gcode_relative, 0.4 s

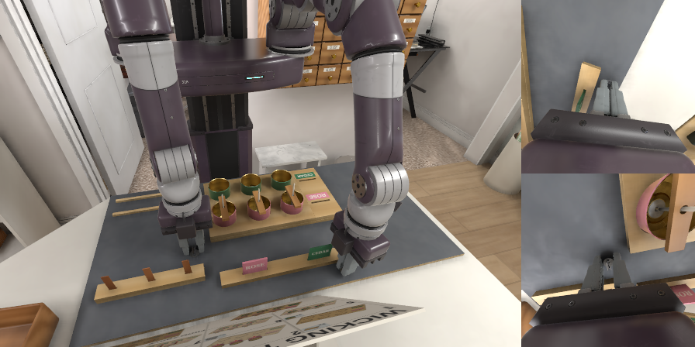R 414 -126 28, 1 0 -100, 3 100 0, 21. L 538 175 30, -1 0 -100, 99 17 -1, 6. Base. Camera 796 -77 513, -76 20 -62, 24 97 1

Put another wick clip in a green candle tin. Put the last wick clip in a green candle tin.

T1 G91 G1 X5.6 Y0.1 Z24.6
T2 G91 G1 X0.0 Y0.0 Z0.0 A0.0 B0.0 C0.0 S4.8
